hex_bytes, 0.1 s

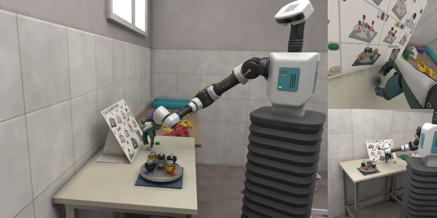R -77 489 1377, 0 100 0, -57 1 82, 41, tips 15 19 124, 24 75 126, 7 75 126, -10 40 66, -21 39 60. Base. Camera 1379, 0 20 98, 100 -2 0

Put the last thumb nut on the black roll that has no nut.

7FA7F684380080080091B800800800800800800800800800800800800800800800800800800
